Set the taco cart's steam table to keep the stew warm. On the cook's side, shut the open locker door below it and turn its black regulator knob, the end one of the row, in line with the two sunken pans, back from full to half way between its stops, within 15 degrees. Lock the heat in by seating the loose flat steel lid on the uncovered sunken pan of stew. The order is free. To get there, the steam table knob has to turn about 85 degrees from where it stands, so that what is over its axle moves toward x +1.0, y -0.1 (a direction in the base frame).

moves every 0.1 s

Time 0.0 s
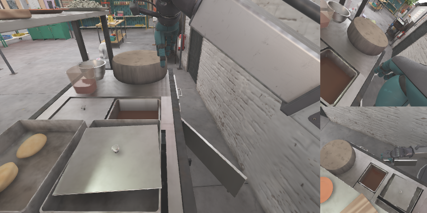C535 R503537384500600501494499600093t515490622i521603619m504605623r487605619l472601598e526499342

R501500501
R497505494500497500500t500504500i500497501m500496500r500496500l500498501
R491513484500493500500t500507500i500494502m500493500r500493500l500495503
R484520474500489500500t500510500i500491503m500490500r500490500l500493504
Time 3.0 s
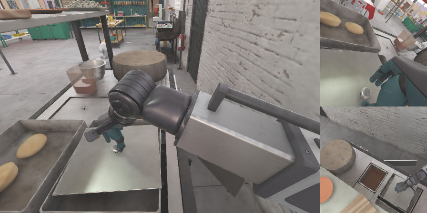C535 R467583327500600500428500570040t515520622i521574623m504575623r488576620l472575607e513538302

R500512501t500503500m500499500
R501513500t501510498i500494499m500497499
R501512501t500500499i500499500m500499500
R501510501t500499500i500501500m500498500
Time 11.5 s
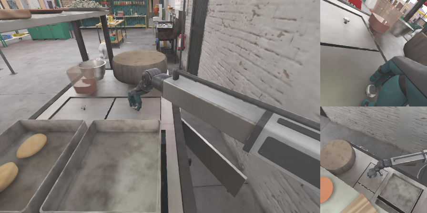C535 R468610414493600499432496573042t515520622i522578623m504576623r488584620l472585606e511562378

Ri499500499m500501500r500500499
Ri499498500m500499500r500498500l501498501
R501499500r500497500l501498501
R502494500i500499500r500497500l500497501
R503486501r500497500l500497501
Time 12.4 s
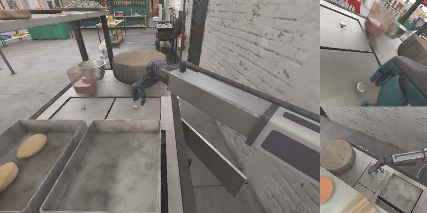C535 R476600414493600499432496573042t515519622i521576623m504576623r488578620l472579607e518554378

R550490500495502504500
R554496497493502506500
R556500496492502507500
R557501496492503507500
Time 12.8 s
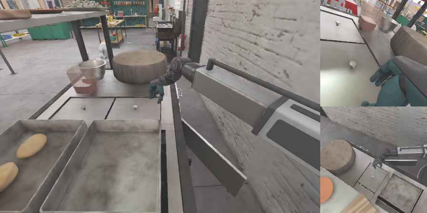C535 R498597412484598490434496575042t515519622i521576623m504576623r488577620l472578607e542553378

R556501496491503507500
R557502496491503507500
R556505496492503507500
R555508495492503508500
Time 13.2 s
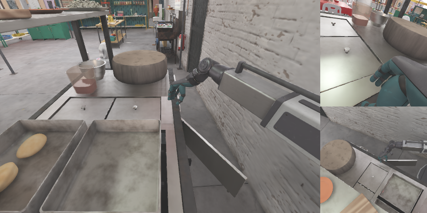C535 R522599409472594480438498579042t515519622i521576623m504576623r488577620l472578607e567556377

R551516495492503508500
R547526496492502509500
R544533497493502509500
R543536497493503509500
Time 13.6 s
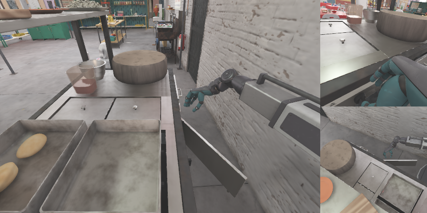C535 R543609407458586471442499581042t515519622i521576623m504576623r488577620l472578607e590568376

R543538496493503509500
R542539495493503509500
R541539495493503509500
R541539496493503509500
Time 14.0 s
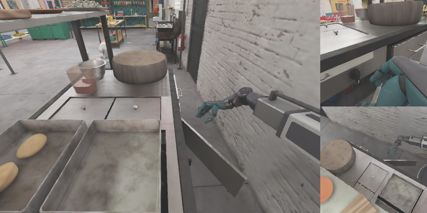C535 R561626404445576465446499584042t515519622i521576623m504576623r488577620l472578607e609587375

R536539496494502509500
R527540496494501508500
R515542496494501508500
R503543495494501509500
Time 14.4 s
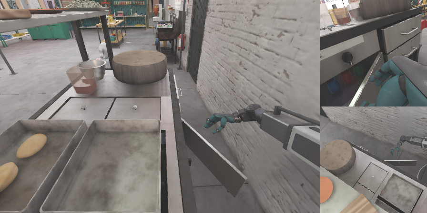C535 R572643402434564460448499585042t515519622i521576623m504576623r488577620l472578607e622607375

R496539495494500508500
R494534496495500507500
R495524498497500505500
R498511499
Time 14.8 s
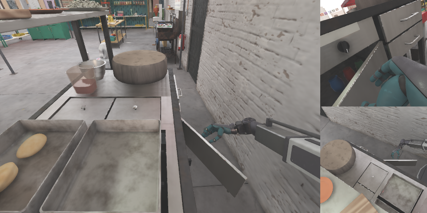C535 R569658400427553456448500586042t515519622i521576623m504576623r488577620l472578607e622624376

hold
hold
hold
R495502497t500504500i500496500m500497500r500496500l500493501
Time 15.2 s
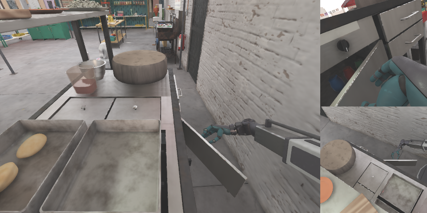C535 R569658399427553456448500586042t515519622i521576623m504576623r488577620l472578607e622624376

R489503494499502501500t500505500i500494500m500495500r500495500
R485503491498504503500t500505500i500494500m500495500r500494500
R482503488497507504500t500501500i500499500m499500500r500496500
R478503486496510507500t501507498i500496499m500498499
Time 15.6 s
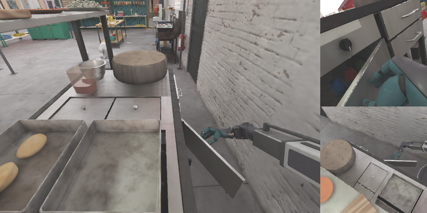C535 R563659396423549459454500589032t515523622i521570623m504571623r488570620l472572608e617627370

R475502486496513509500t501514496i500492499m500496499
R473502487496514510500t501517495i500490498m500495499
R473501489497514511500t501511497
R474502490497514511500t499490503i500506501m500501501
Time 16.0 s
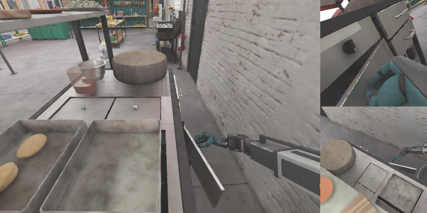C535 R550660390410535474472500596009t516539618i521561621m504567622r488570620l472571608e608632356

R475502491497514511500
R477501494498512510500t499489503
R480501496499510508500
R485501497499508506500
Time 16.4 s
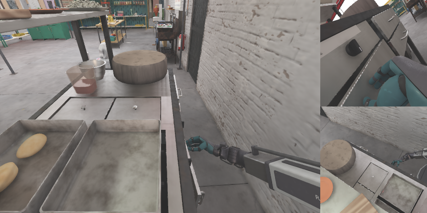C535 R539660388403520490490500599027t515527622i521569623m504569623r488570620l472571608e598638346

R489501498499506505500
R491501499499505504500
R493501500500504503500
hold
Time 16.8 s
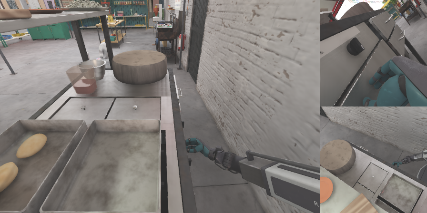C535 R535660387401515498498500600027t515526622i521569623m504569623r488570620l472571608e593641342

hold
hold
R508494505
R516487510499500501500
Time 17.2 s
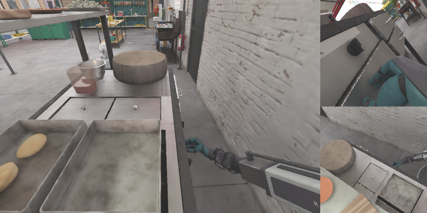C535 R536659388401514498498500600027t515526622i521569623m504569623r488570620l472571608e593640343

R518482515498501502500
R516479519497501503500
R510476523494501504500
R505474525492502506500
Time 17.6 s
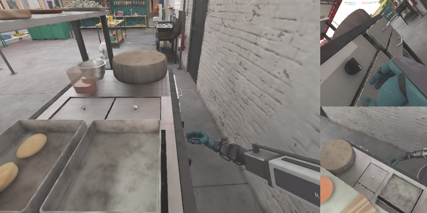C535 R542650395401510498499506600027t515526622i521569623m504569623r488570620l472571608e598633349

R502473525492503507500
R499475523492503507500
R494482517494502505500
R490490511497501503500
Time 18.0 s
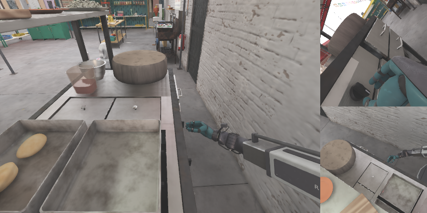C535 R541639405400501501501517599027t515526622i521569623m504569623r488570620l472571608e597626355

R487495506
R486498503
R488500501
R490500500
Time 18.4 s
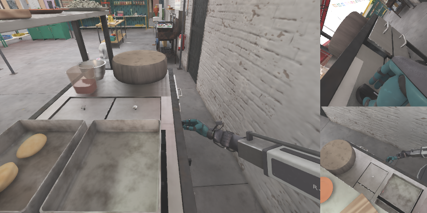C535 R535638407400500501501517598027t515526622i521569623m504569623r488570620l472571608e592625357

R495500500
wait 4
R501500501
hold
hold
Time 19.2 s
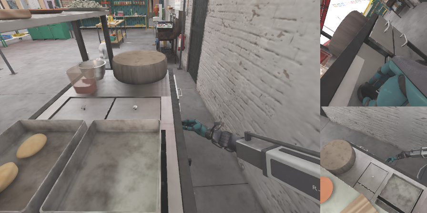C535 R533638406400500501501517598027t515526622i521569623m504569623r488570620l472571608e591625357

R501500501t501511501i501494500m500494501
hold
Rt501509500i500494500m500494501
R500500501t501508498i500493498m500493499
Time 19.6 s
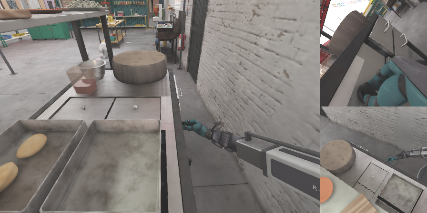C535 R534638406400500501501517598015t515532624i521562623m504564624r488570620l472571608e591625357

Rt502512496i500493498m500493499
Rt502514496i500495499m500492499
Rt502516495i499495499m500492498
Rt502517494
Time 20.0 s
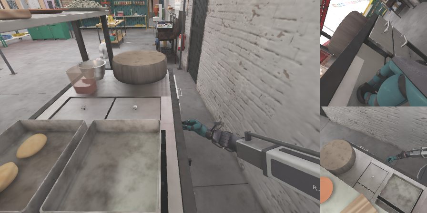C535 R534638407400500502502517598009t516536623i521559622m503562625r488570620l472571608e591625357

Ri499493498
Rt501513495m501493498
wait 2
R499500500491500500500
R499500500482500501500
R499500500477499501500
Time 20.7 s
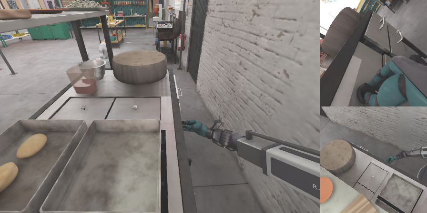C535 R534638407400500502502530595009t515537623i521559622m503562626r488570620l472571608e591622357

R499500500473499500500
R498500501471499500500
R498500501470499500500
R499500501469499500500
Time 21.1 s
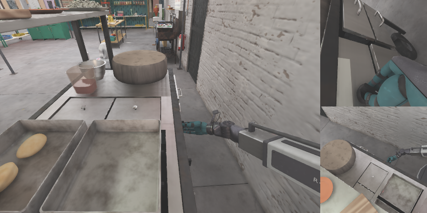C535 R534638407400500502501566575009t515536623i521558622m503562626r488570620l472571608e591613360

R499500501470500501500
R499501500470500501500
R498500500470499500500
R498500501470499500500
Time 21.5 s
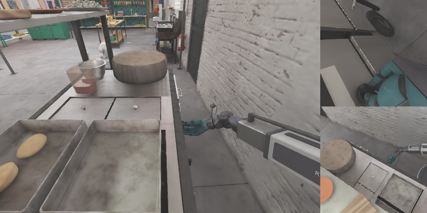C535 R534638406400500502501592538009t516536623i521558622m503562625r488570620l472571608e591606368

R499500501470499500500
R499501501470499501500
R499501501471500501500
R499501501475500500500
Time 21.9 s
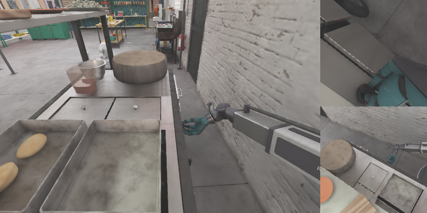C535 R534638406400500502500600495009t515535623i521557622m503561625r488570620l472571608e591603380

R499500501480499500500
R499500501488499500500
Rt500504499i500496499
R499501501t501506498i500495499
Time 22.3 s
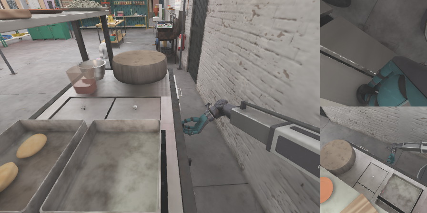C535 R534638406400500502500597476009t514535623i521557622m503561625r488570620l472571608e590603385

Rt501508497i501494498
Rt501507498i500495499m500495499
Rt500503500i500499500m500499500
R500500501t500501500i499501500m500501500
Rt500499500i499502500r500501500l500501500
R501500501m500501500r500502500l500502500
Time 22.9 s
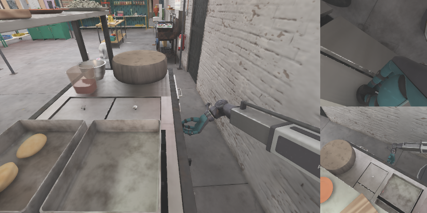C535 R534638407400500501500597476011t514533623i521558622m503562626r488570620l472572608e590604385

Rt500499500i500502501m500502500r500502500l500502500
R503500501t501497500i500503501m500504500r500504500l500503500
R508500500t501494500i500508501m500507499r500506500l500506499
R513500500t501492499i500510501m501508498r500509500l500508498
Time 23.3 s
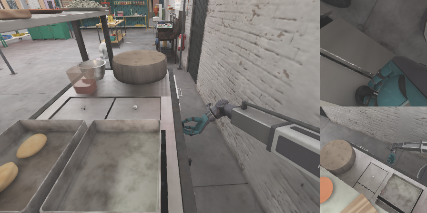C535 R536638406400500501500597476022t514528623i521564623m503568625r488576620l472577607e592604385

R518500500t501491499i500510500m501509498r500510500l500510498
R522502501t501490499i500510499m501508498r500510500l500510497
R527506501i500510500m500506499r500507500l500508498
R530509500t500496500i500506500r500503500l500504499
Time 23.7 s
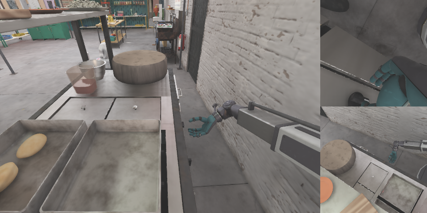C535 R547640406400500502500597476043t515518622i521577623m504577623r488587620l472589604e600605385

R531511500l500501500
R531511500r500498500l500499500
R528510500l500498501
R522508500r500497500l500497501
